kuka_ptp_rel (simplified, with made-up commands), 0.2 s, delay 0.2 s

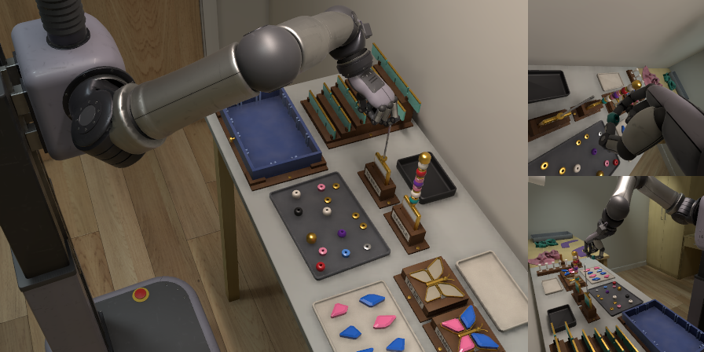R joints 129 26 41 95 91 80 -58, 545 -175 217, 0 0 -100, 41 -91 0, 6, tips 15 26 90, 16 51 91, 5 38 53, -8 35 47. Torso joints 812. Base. Camera -2 -937 1088, 26 61 -75, 92 -39 0

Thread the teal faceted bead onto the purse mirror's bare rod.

PTP_REL {A1 -0.68, A2 -0.67, A3 0.21, A4 -1.64, A5 0.19, A6 0.00, A7 -0.74}
GRIP(0.0)
